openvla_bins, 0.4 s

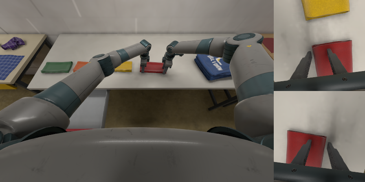R 250 -192 891, 1 40 92, -7 91 -40, 51. L 56 -203 897, 0 40 92, 7 -91 40, 50. Base. Head 0 62. Camera 1546, 0 -47 -89

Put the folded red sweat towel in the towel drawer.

128 130 132 128 128 128 101 128 130 133 128 128 128 99 128 128 128 128 128
